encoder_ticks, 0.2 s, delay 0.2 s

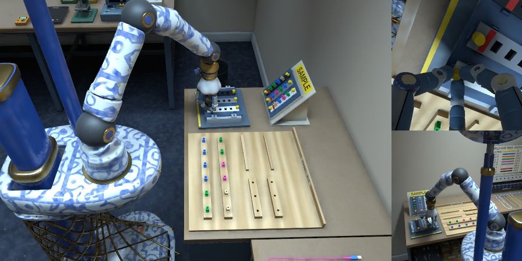R joints -56 37 -16 101 13 44 32, 405 327 67, 1 0 -100, 100 1 1, 8, tips 0 -13 146, 11 6 146, -9 7 147. Torso joints 536. Base. Camera 349 -694 962, 0 70 -71, 100 -1 -1
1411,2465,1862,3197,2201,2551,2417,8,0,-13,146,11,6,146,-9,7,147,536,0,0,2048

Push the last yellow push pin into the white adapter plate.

1410,2445,1857,3199,2194,2568,2419,16,0,-17,146,15,9,146,-14,10,146,536,0,0,2048
